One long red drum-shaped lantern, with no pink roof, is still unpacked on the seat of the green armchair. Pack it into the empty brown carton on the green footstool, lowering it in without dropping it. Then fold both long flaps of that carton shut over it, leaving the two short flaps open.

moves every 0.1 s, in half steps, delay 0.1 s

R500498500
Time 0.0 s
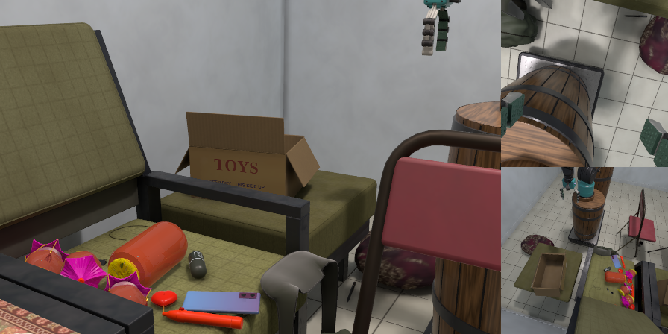C517 R611531587500600500552500585116

R485502491500494502500
R460510481502486502500
R431520472504478504500
R408528462505468506500
R396530455505464506500
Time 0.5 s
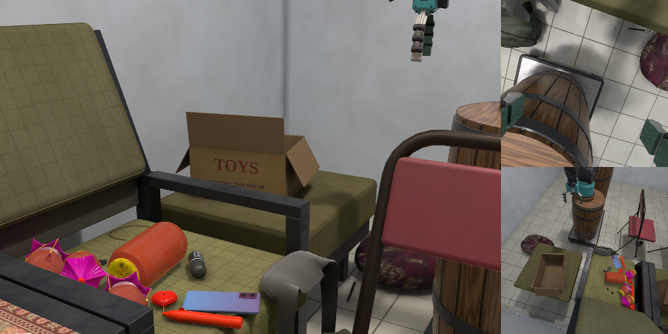C517 R599535583498600502540499592116

R389532454505462508500
R387532454505460508500
R387532452505460508500
R387532452505462508500
R387534452505462508500
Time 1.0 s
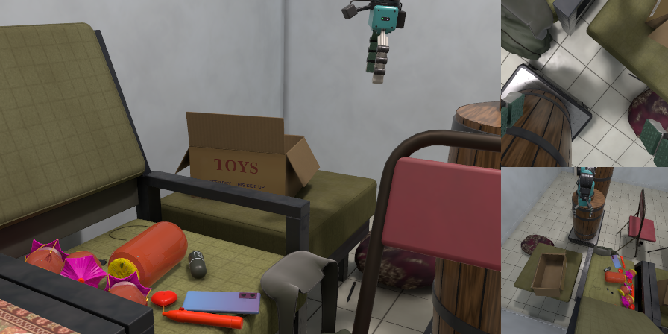C517 R565545569491599508501492600116

R387534452503462508500
R387532454503460508500
R387532454505460508500
R387532452505462508500
R387532452505462508500
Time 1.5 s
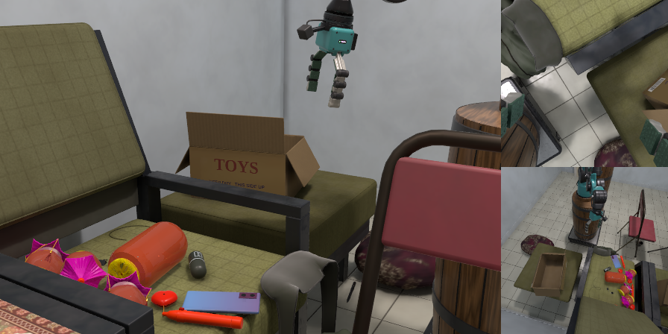C517 R534555555483598508465486593116

R387532454505460508500
R387532454505460508500
R387532452505462508500
R389534454505462508500
R392538456505462508500
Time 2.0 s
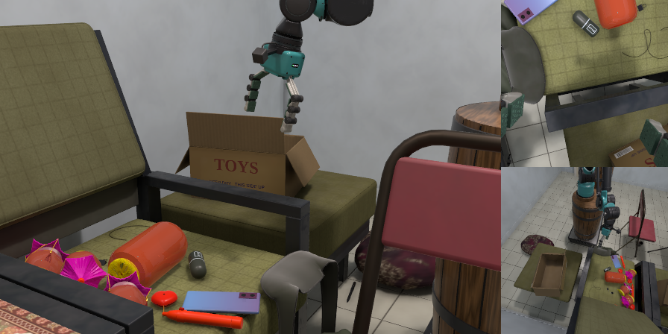C517 R506564544476597506438480576116

R396542459505466508500
R402548463505470508500
R408552464503472506500
R413556468503476506500
R419562471503480506500
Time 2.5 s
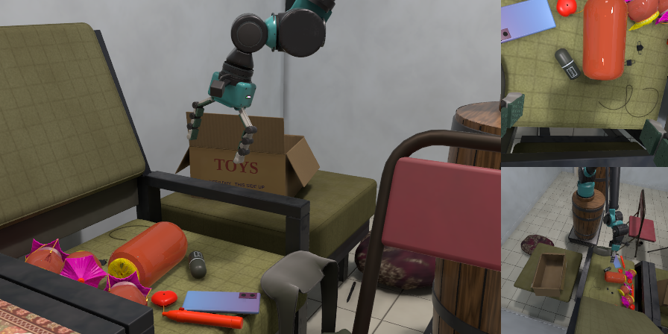C517 R476580532469595502418473551116

R425566475502482504500
R432566478502484504500
R438566481502486504500
R450558484500490504500
R463546489500494502500
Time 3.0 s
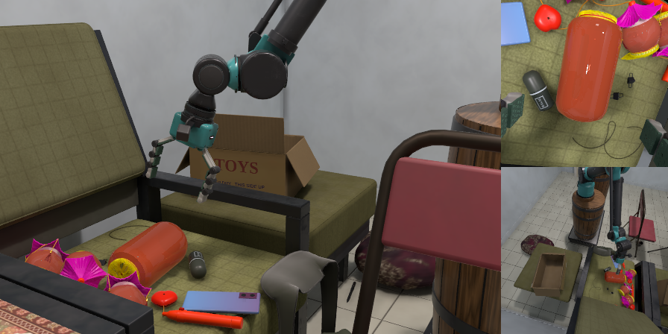C517 R458599525467594499413470538116

R479526494
R494506499500498502500
hold
hold
hold
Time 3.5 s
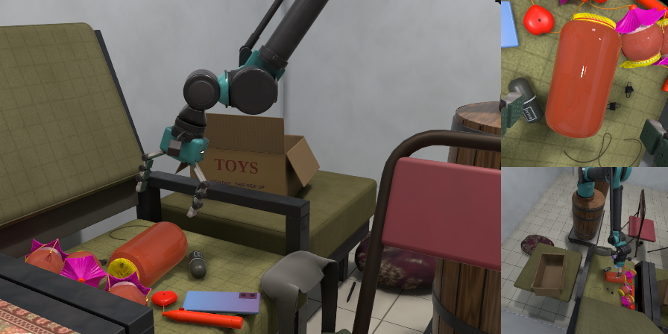C517 R455602524466594499412469537116

hold
hold
R502494502
R502492502
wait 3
R491528495
R481560490
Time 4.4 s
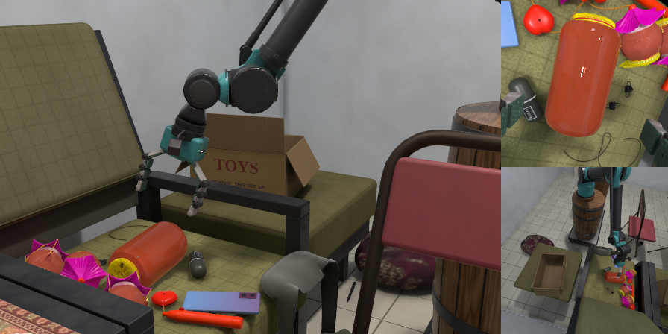C517 R455603525466594499412469537116

R475578488
R473582490
R471582495
R474574498
R480560500
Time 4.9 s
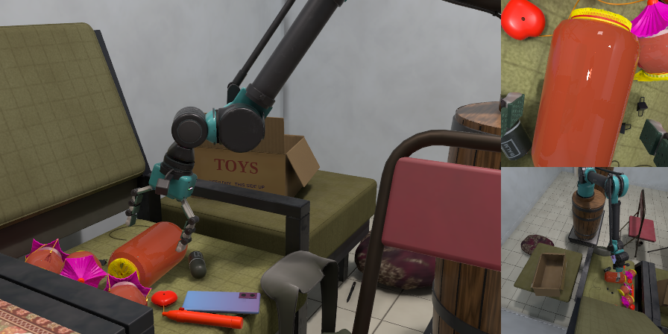C517 R448623522467594499412469537116

R484544499500500500460
R492522501500500500460
R500504500500500502460
hold
R502494500500500500460
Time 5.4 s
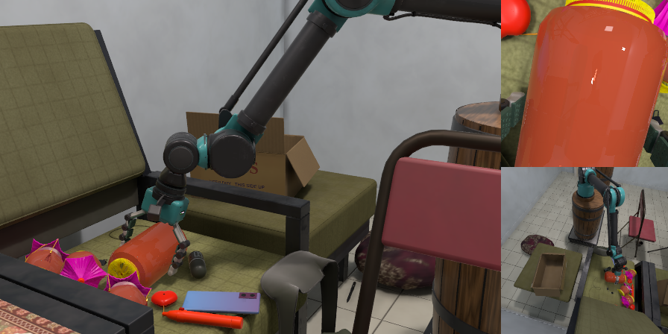C517 R444634522466594499412469537108

R500494500500500500490
R500496500500500500490
R502496500500500500490
hold
hold
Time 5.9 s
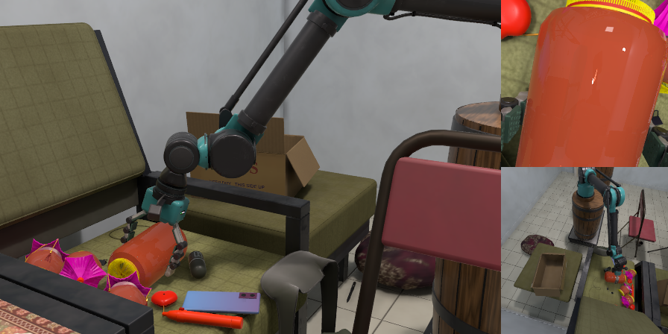C517 R445634522467594499412469537102

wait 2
R502466502
R504432502
R506414501
R506406503498504500500
R507394513498510500500
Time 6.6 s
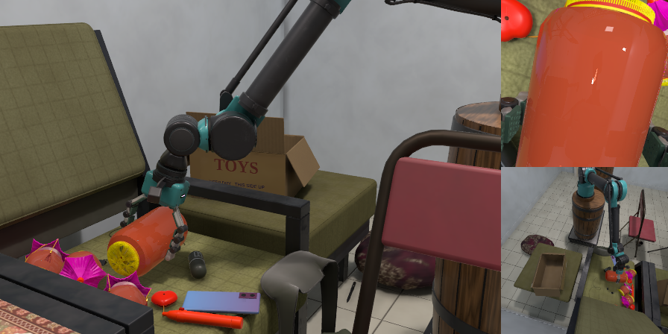C517 R445620522467594499412469537102

R510386521496516498500
R513380529496522498500
R513376537496526498500
R512374541494528499500
R514376543494528499500
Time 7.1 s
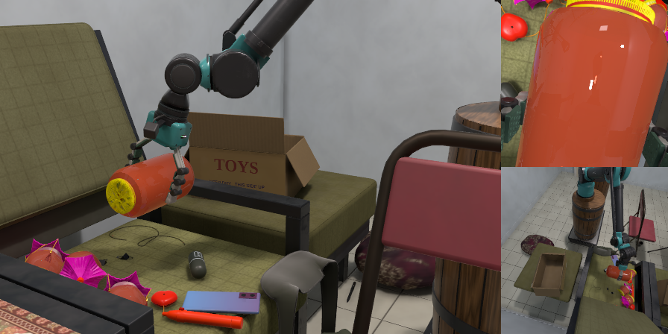C517 R448588530469595502421473555102

R519382555494530499500
R524394570494532499500
R532414589492534497500
R540434605492536497500
R542458615494534497500
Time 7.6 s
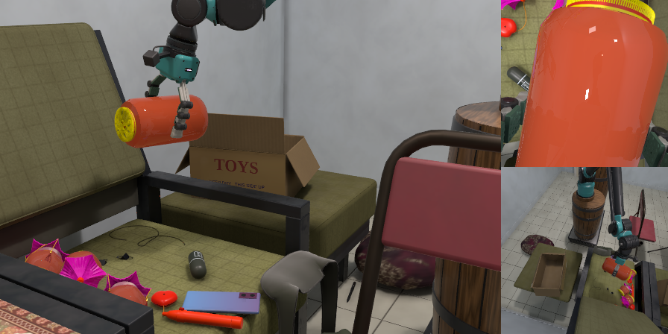C517 R454562546472596504438479576102

R545478618496532496500
R545490622496530496500
R547494622496528498500
R547496622496528498500
R547498622494530497500
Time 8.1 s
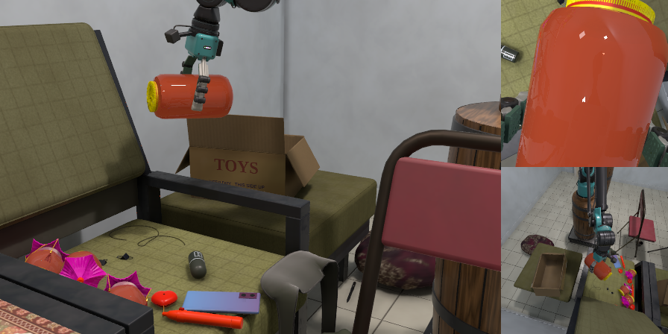C517 R467556582476597506466486593102

R547498622494530497500
R547496620496530496500
R547496620496528496500
R547498620496528496500
R547496620496530496500
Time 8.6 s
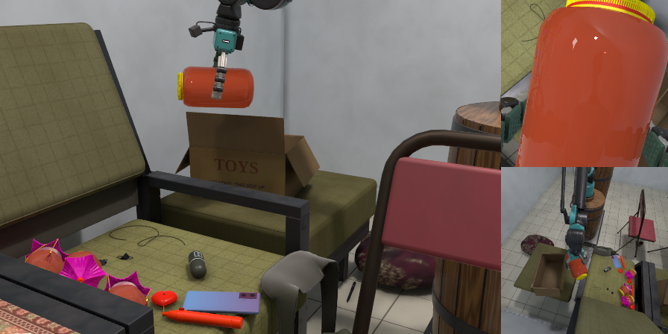C517 R480556617481598506493493599102

R547496620496530496500
R545496620496528496500
R545500620496528496500
R544514612496528498500
R539534601496526498500
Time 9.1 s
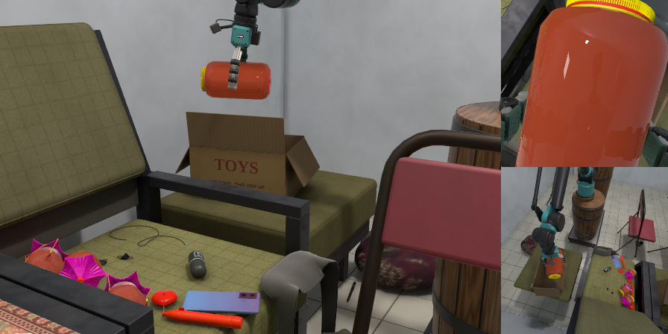C517 R491557647485599505518498598102

R529560572498518498500
R518578543500510498500
R508574519
R502556504
R502528498
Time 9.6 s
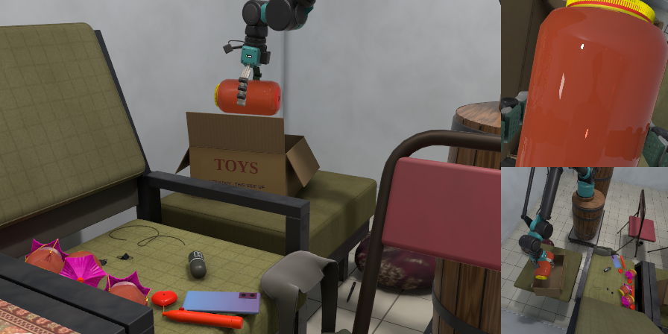C517 R498574665487599504532500595102

hold
hold
hold
hold
R500496496
R497496494
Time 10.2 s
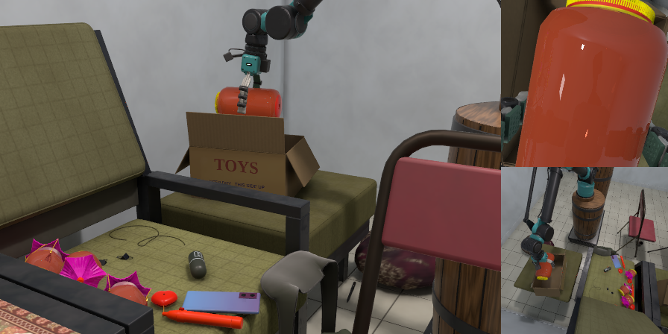C517 R498578665487599505532500595102

hold
hold
R502528498
R502562498
R500586500
